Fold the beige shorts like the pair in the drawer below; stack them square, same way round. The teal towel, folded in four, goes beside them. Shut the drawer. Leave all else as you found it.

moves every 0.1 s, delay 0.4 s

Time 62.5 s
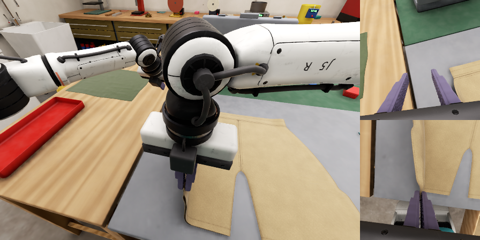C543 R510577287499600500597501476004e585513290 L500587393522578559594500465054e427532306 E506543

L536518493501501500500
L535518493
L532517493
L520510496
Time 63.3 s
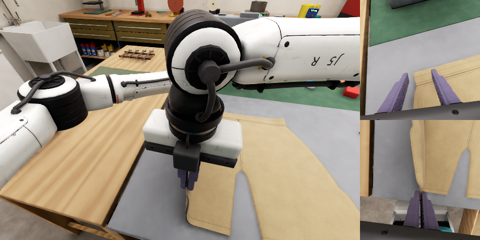C543 R510577287500600500597500476004e585512290 L529601388523577560593501463054e450539307 E506543

hold
hold
hold
L499508504
L499516508500498499500
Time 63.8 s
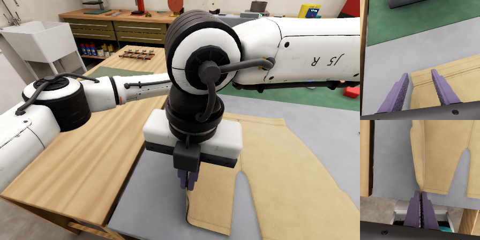C543 R510577287500600500597500476004e585512290 L529601388523577560593500463054e450539307 E506543

L499519508500497499500
L499517507501497500500e509507498
L499512504e507504499
L499508502e502503499
L500506501
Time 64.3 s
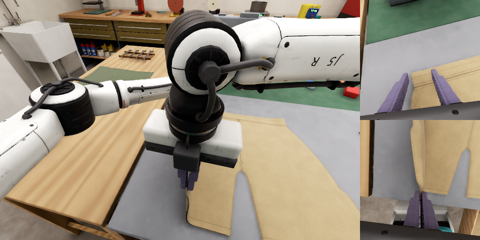C543 R510577287500600500597500476004e585512290 L528607390522577560594499466054e453543307 E506543

L500505500
L500504499
hold
hold
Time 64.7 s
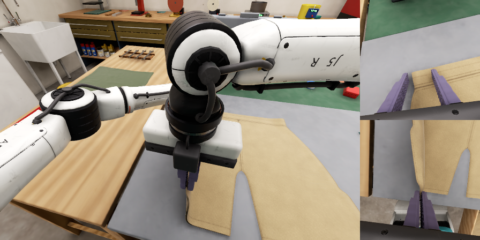C543 R510577287500600500597500476004e585512290 L528611392521576561594500467054e455544306 E506543

hold
hold
L500503500499500500497
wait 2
L500503499500500501500
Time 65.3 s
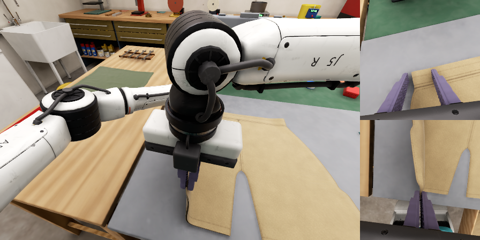C543 R510577287500600500597500476004e585512290 L528611392522576561594500467054e455545307 E506543

L500503500500500501497
L499503500
L499503500500500501497
hold
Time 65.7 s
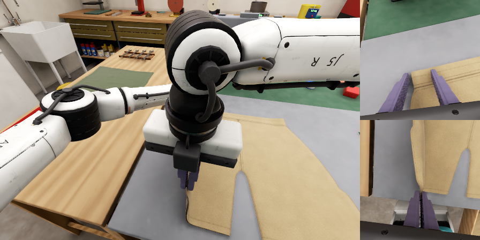C543 R510577287500600500597500476004e585512290 L528611392522576561594499467051e455545307 E506543

L499503500499500501497
hold
L498503500500499501497
hold
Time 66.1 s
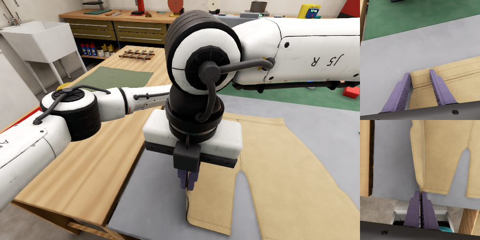C543 R510577287500600500597500476004e585512290 L528611392522576561594499467046e455545307 E506543

L498503501500500501497
hold
L498503501499500501497
hold
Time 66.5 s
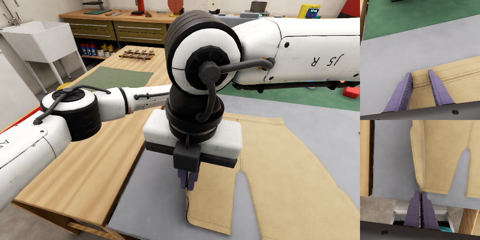C543 R510577287500600500597500476004e585512290 L528611392522576561595499467040e455545307 E506543

L499503500500500500497
hold
L498503500500499501497
hold
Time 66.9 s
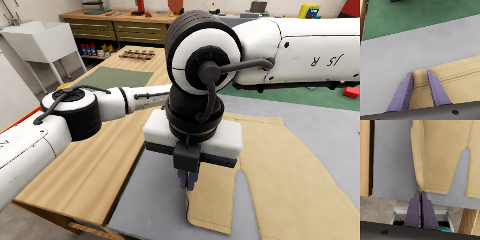C543 R510577287500600500597500476004e585512290 L528611392522576561594499467035e455545307 E506543

L499504501500500501497
hold
L498503500499500501497
hold
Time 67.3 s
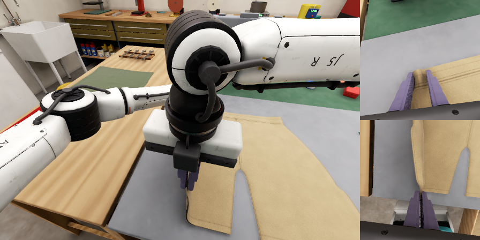C543 R510577287500600500597500476004e585512290 L528611392522576561595499467029e455545307 E506543

L498504501500500501497
hold
L498503500499499500497
hold
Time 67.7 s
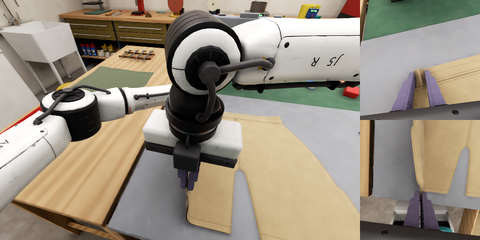C543 R510577287500600500597500476004e585512290 L528611392522576561594499467024e455545307 E506543

L498504501500500501497
hold
L498503500500500501497
hold
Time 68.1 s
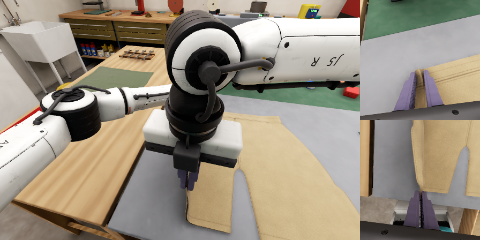C543 R510577287500600500597500476004e585512290 L528611392522576561595499467018e455545307 E506543

L498504501499500501497
hold
L499503500500499500497
hold
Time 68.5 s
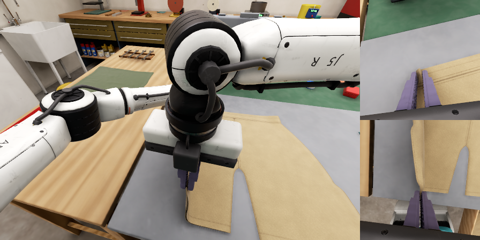C543 R510577287500600500597500476004e585512290 L528611392522576561594499467013e454545307 E506543

hold
L499504501499500501500
hold
hold
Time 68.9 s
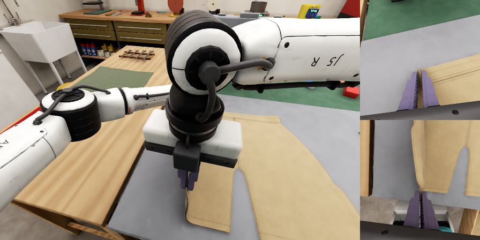C543 R510577287500600500597500476004e585512290 L528611392522576561595499467010e454545307 E506543

hold
L499503500500500501495
L499503500500500501495
L499504500500500500495
hold
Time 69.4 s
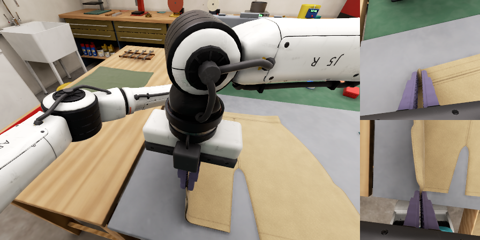C543 R510577287500600500597500476004e585512290 L528611392522576561594499467010e455545307 E506543

hold
hold
hold
R505492499 L500491500500500500500
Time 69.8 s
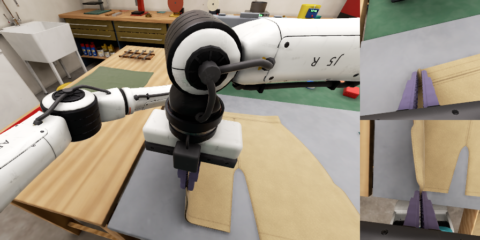C543 R510577287500600500597500476004e585512290 L529611392522576562594499467009e455545307 E506543

R510484498500499500500 L503480499501501500500
R513482498 L506473498502502500500
R514482497 L508474497503502499500
R515482497 L509476498503502499500e498486501
R515483497 L511478497502502499500
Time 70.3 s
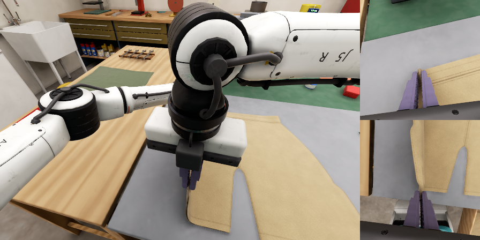C543 R512573286499600500597501476004e587511289 L529607391523575562594499466008e454543307 E506543

R516484497 L513478496502502499500
R517485496 L514480495502502499500
R518485496 L515480496503502499500
R519486496 L516482496503502499500
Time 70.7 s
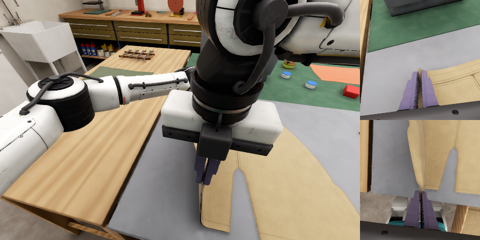C543 R518566285499600500597501477004e593508286 L533596390525573564593499464008e453538307 E506543

R520487496 L516483496
R521487496 L516483495502501499500
R522488495 L517484495503502499500
R522490496e518498486 L519486495503502499500
